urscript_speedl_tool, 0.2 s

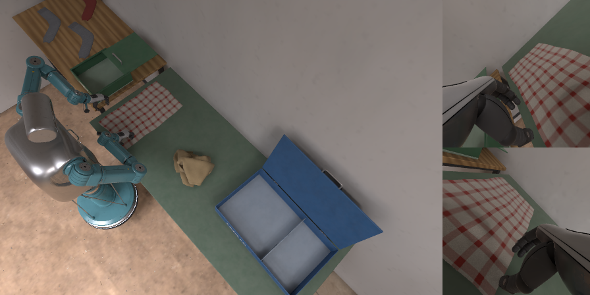R -540 1761 822, 0 100 0, 71 0 71, 50, tips 15 15 124, 21 79 126, 4 80 125. L -691 1663 1015, 0 100 0, -71 0 -71, 50, tips 15 -14 124, 21 -79 125, 4 -80 125. Base. Camera 1827, 4 91 41, 100 -4 0

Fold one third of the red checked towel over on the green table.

speedl(in_tool([0.000, 0.000, 0.022, 0.00, 0.00, 0.00]), a=5) # right
rq_move(122) # right
set_thumb([0.000, 0.000, 0.000]) # right
set_index([0.000, 0.000, 0.000]) # right
set_middle([0.000, 0.000, 0.000]) # right
speedl(in_tool([-0.011, 0.032, 0.178, 0.00, 0.00, 0.00]), a=5) # left
rq_move(122) # left
set_thumb([0.000, 0.000, 0.000]) # left
set_index([0.000, 0.000, 0.000]) # left
set_middle([0.000, 0.000, 0.000]) # left
set_base([0.000, 0.000, 0.00])
